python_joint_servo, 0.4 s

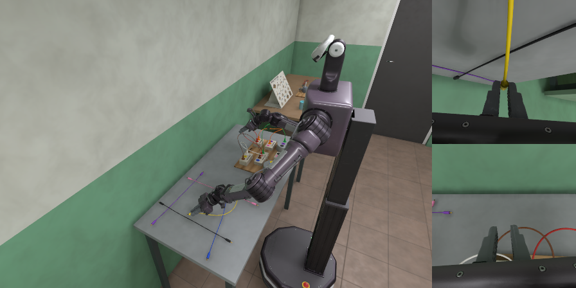R joints -13 3 6 119 -13 -59 11, 529 -249 254, 73 0 -68, 0 -100 0, 19. L joints 40 45 -89 71 11 -50 -76, 586 372 67, 68 41 -61, -51 86 1, 11. Torso joints 910. Base. Camera 71 1093 1095, 37 -75 -56, -91 -42 -4
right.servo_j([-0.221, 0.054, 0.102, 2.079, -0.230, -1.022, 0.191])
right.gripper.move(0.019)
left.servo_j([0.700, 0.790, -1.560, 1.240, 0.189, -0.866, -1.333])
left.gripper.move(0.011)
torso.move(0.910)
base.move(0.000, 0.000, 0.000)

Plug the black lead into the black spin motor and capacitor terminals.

right.servo_j([-0.221, 0.054, 0.103, 2.080, -0.230, -1.022, 0.191])
left.servo_j([0.803, 0.747, -1.673, 1.105, 0.187, -0.457, -1.502])
left.gripper.move(0.006)
